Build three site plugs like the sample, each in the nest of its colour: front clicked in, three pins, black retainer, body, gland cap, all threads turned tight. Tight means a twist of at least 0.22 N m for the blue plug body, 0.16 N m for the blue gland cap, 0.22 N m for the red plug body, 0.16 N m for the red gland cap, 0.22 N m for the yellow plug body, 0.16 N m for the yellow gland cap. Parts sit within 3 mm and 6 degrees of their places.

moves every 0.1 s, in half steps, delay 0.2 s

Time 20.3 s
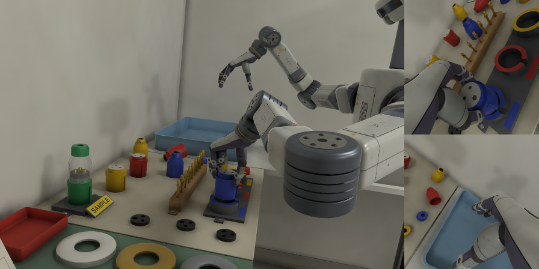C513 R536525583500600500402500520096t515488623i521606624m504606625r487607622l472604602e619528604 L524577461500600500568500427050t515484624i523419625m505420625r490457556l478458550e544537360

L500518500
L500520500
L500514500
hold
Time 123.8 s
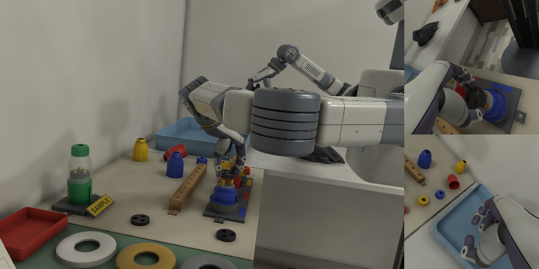C513 R559538589500600500400500494010t517529606i518565608m507544574r490540566l479540559e655528602 L524572461501600502419502441038t515480624i524427626m506426625r490458556l478458551e533523375

hold
L500504498
L500508498
L500510498502502500500
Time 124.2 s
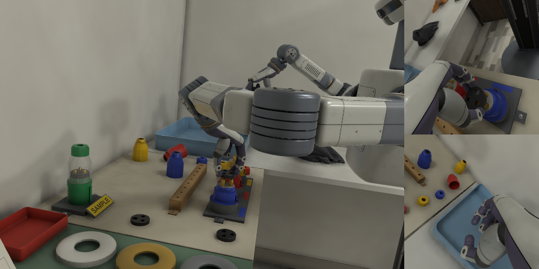C513 R559538589500600500400500494010t517529606i518565608m507544574r490540566l479540559e655528602 L524572461501600501419501441038t515480624i524427626m506426625r490458556l478458551e533523375

L500512500
L500512500500500500500
L500510500
L500506500
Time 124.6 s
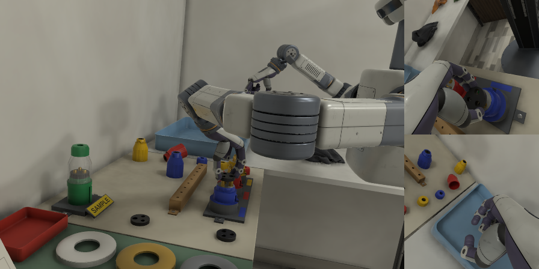C513 R559538589500600500400500494010t517529606i518565608m507544574r490540566l479540559e655528602 L524575461501600502419502442038t515480624i524427626m506426625r490458556l478458551e533524375

hold
hold
hold
L500506500
L500512500
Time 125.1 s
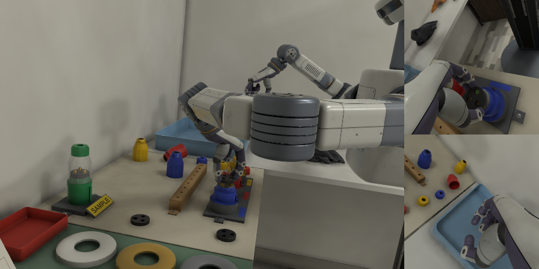C513 R559538589500600500400500494010t517529606i518565608m507544574r490540566l479540559e655528602 L524576461501600502419502442038t515480624i524427626m506426625r490458556l478458551e533525375

L500514500
L500512500
hold
hold
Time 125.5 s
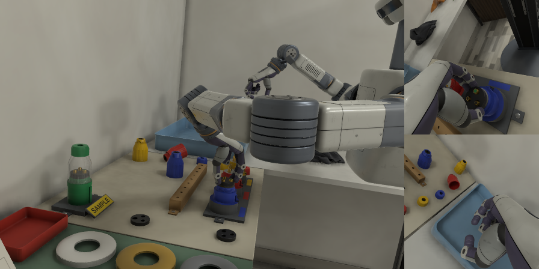C513 R559538589500600500400500494010t517529606i518565608m507544574r490540566l479540559e655528602 L524578461501600502419502442038t515480624i524427626m506426625r490458556l478458551e533526375

L500502500
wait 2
Lt501489498i499506499m500505499
Lt500499500i500501500m500501500
Lt500502500i500498500m500498500
Lt500504500i500496500m500496500
Lt500508500i500490500m500491500r500501502l500501501
Lt500508500r501503503l500501504
Lt500505500i500495500m500496500r500502506l500501503
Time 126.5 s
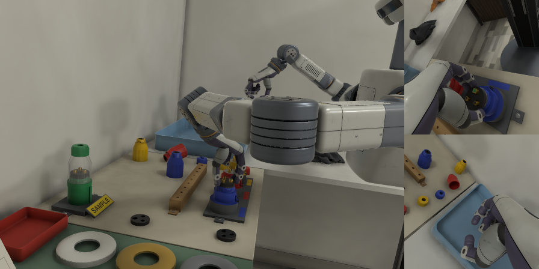C513 R559538589500600500400500494010t517529606i518565608m507544574r490540566l479540559e655528602 L524579461501600502419502442044t515483624i524424626m506423625r490458556l478458551e533526375

Lt500501500r500501504l501501505
Lr500500503
L500498500r500500502l500500503
Lr500500502l500500502
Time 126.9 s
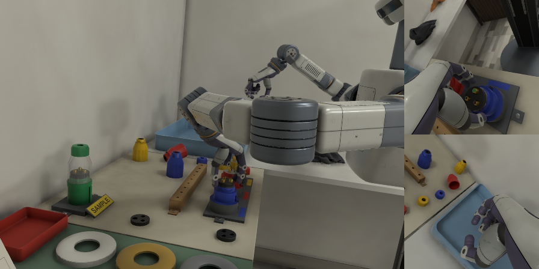C513 R559538589500600500400500494010t517529606i518565608m507544574r490540566l479540559e655528602 L524579461501600502419502442057t515489624i524417626m506418625r490460562l478460556e533526375

Lr500500502
L500490500r500500502
L500472500r500500502l501500501
L500462496500496500500t500503500i500497500m500497500e502480494
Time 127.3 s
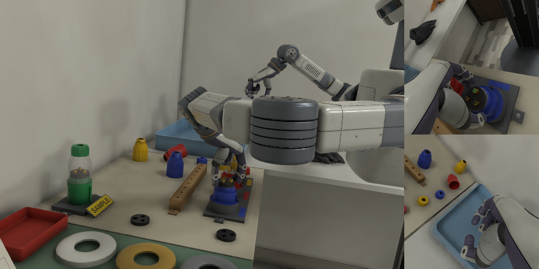C513 R559538589500600500400500494010t517529606i518565608m507544574r490540566l479540559e655528602 L524578461501600502419502442056t515489624i524417626m506418625r490460564l478460558e533526375

L500470490500488500500l500501501e508478480
L498482474500470500500i500498500
L498490456500450500500t500501500
L499492442500432500500
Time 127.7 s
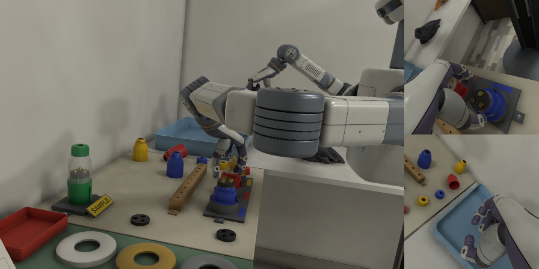C513 R559538589500600500400500494010t517529606i518565608m507544574r490540566l479540559e655527602 L524572460501600502421502439060t515491624i524415626m506416625r490460566l479461559e534523373

L501496432500422500500e575488397
L501500430500418500500e583486403
L499502430500416500500
L499512430500416500500
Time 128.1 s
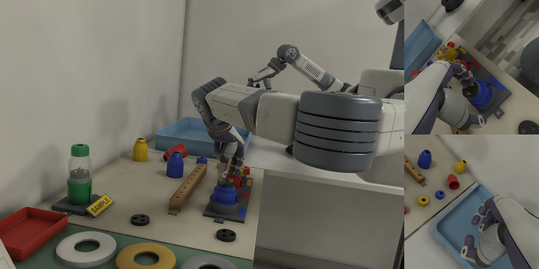C513 R559538589500600500400500494010t517529606i518565608m507544574r490540566l479540559e655528602 L523571448500600502461501408062t515492624i524415626m506415625r490460566l478461560e545521356

L499526432498418498500
L499548438500428498500
L498570452500442500500
L500576470500462500500
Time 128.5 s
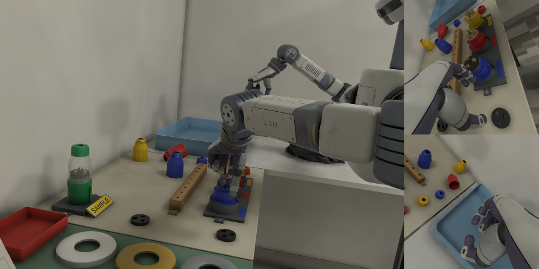C513 R559538589500600500400500494010t517529606i518565608m507544574r490540566l479540559e655528602 L523574434500600501517501402062t515492624i524415626m506415625r490460566l478461560e563520340

L500562486500482500500
L500542494
hold
L500504500498500500500
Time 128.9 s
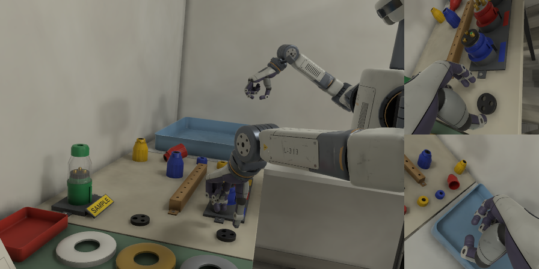C513 R559538589500600500400500494010t517529606i518565608m507544574r490540566l479540559e655528602 L523587428500600501539501408062t515492624i524415626m506415625r490460566l478461560e571524335

hold
hold
L500520502t500495500i500504500m500505500
L500538502
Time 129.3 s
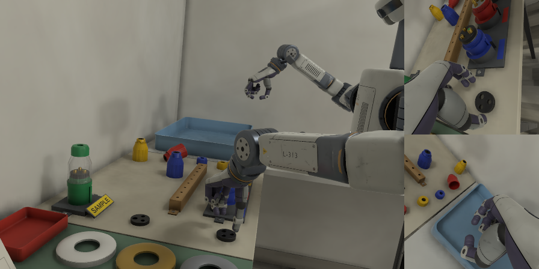C513 R559538589500600500400500494010t517529606i518565608m507544574r490540566l479540559e655528602 L523589428500600500540500408062t515492624i524415626m506415625r490460566l478461560e570524335

L500544500i500504500e490506506
L498536500t500495500e492504504
L498522500i500505500m500505500e492498504
L500510500t500496500i500505500m500505500e500500498
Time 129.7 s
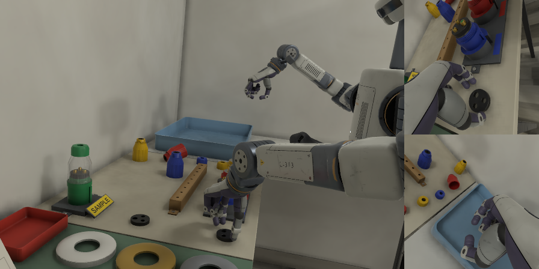C513 R559538589500600500400500494010t517529606i518565608m507544574r490540566l479540559e655527602 L523596428500600500540500408053t515487624i524419626m506419625r490460566l478461560e569525336

Lt500496500i500505500m500505500
Lt500496500i500506500m500505500
Lt500496500i500506500m500505500
Lt500495500i500506500m500505500
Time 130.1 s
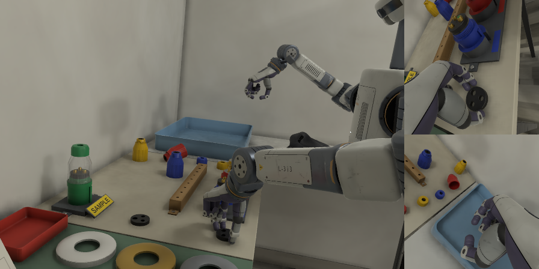C513 R559538589500600500400500494010t517529606i518565608m507544574r490540566l479540559e655528602 L523598428500600500540500408045t515484624i524423626m506425625r490460566l478461560e568526336

Lt500500499i500507500m500501500
Lt500498499i500503499m500501499
Lt501489498i499506498m500505498r500499499l501499499
Lt502480497i498509498m500509498r500500497l501499497
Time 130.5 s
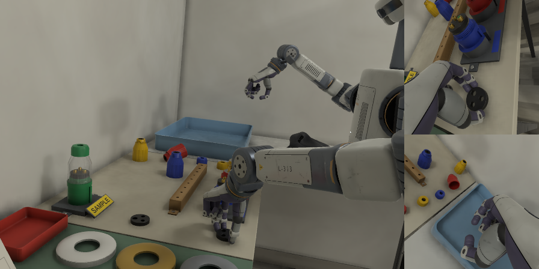C513 R559538589500600500400500494010t517529606i518565608m507544574r490540566l479540559e655528602 L523598428499600501540501408041t515484624i524428626m506428626r490460566l478461560e568526336

L500502498500500500500t502476496i498511498m500510497
L500502500r500500497
Lt502477495i499512497m499511496r500500497l500500498
Ll500500498
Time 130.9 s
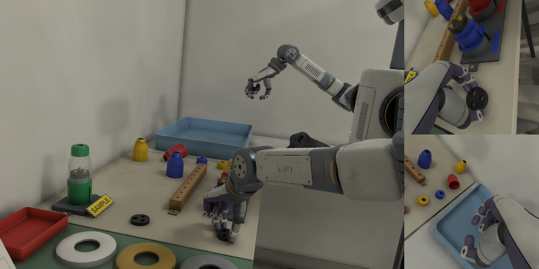C513 R559538589500600500400500494010t517529606i518565608m507544574r490540566l479540559e655528602 L523598428500600501540501408038t515482624i524428626m506429625r490460563l479460557e568526336

Lr500500497l501499498
Lm500510497r500500497l501499498
hold
Lt501477495r500499498l500500498
L500500500
L500490500r500499498l500500498
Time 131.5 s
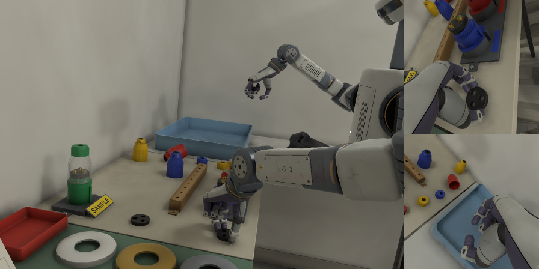C513 R559538589500600500400500494010t517529606i518565608m507544574r490540566l479540559e655528602 L523598428500600500540500408038t515482624i524429625m506429625r490460559l479459553e568526336

L500478500
L500472500
L500476500r499499499l500499499
L500486500
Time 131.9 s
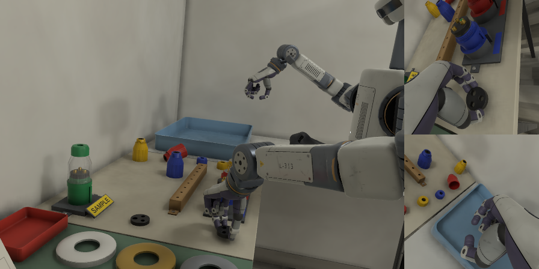C513 R559538589500600500400500494010t517529606i518565608m507544574r490540566l479540559e655528602 L523595428500600500540501408038t514482624i524429625m506429625r490459557l479459552e569525336

hold
hold
L500476502500502500500
L500452506500506500500
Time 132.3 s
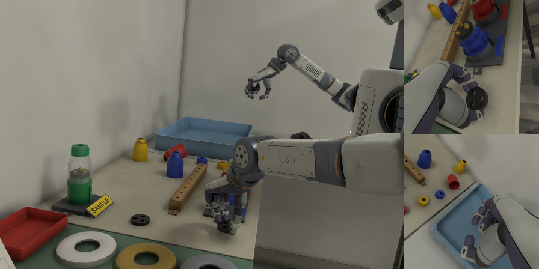C513 R559538589500600500400500494010t517529606i518565608m507544574r490540566l479540559e655528602 L523593428500600501540501408038t514482624i524429625m506429625r490458556l478458551e570525335

L502428520500520500500
L506418536500536500500
L506422554500556500500
Re498500500 L507438568500570500500e424480553
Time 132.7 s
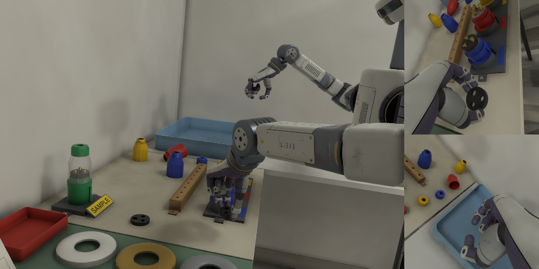C513 R559538589500600500400500494010t517529606i518565608m507544574r490540566l479540559e655528602 L523582431499600501531501405038t514482624i524429625m506429625r490458556l478458551e569523336

L507458574500576500500e413486567
L509472576500578500500e411494579
L509486576500578498500e413500589
L509492576500578500500e417500599
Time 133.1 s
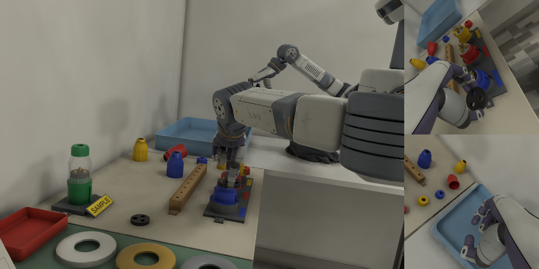C513 R559538589500600500400500494010t517529606i518565608m507544574r490540566l479540559e655528602 L525571444499600501483500401038t514482624i524429625m506429625r490458556l478458551e555519345

L507496576500578500500
L509498576502580500500
L509502576500578500500
L509502576500578500500t503477495r500499500e447504630
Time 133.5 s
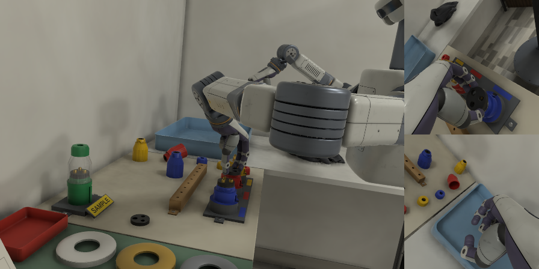C513 R559538589500600500400500494010t517529606i518565608m507544574r490540566l479540559e655528602 L527569460500600501434501425038t514482624i524429625m506429625r490458556l478458551e538520365

L509502576500578500500e459500634
L509502574500578500500e471500636
L509504574500576500500e483500638
L507504572500572500500e495498632
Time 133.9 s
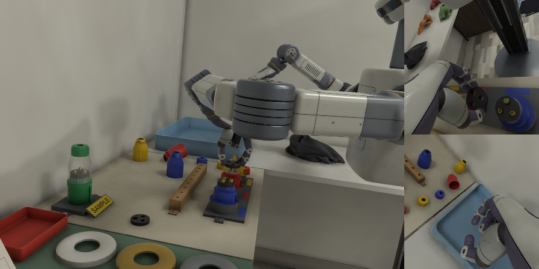C513 R559538589500600500400500494010t517529606i518565608m507544574r490540566l479540559e655527602 L528569473501600501406501465038t515482624i524429625m506429625r490458556l478458551e528521391

L507504560500562502500e503498610
L506508546500550502500e507500586
L504512526500530500500
L500516512500514500500
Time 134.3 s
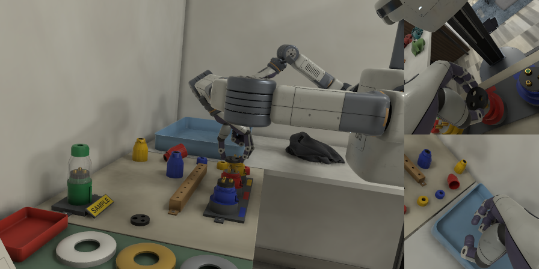C513 R559538589500600500400500494010t517529606i518565608m507544574r490540566l479540559e655528602 L530570489501600500402501519038t515482624i524429625m506429625r490457556l478458551e526521417

L500512502
L500504500
hold
hold
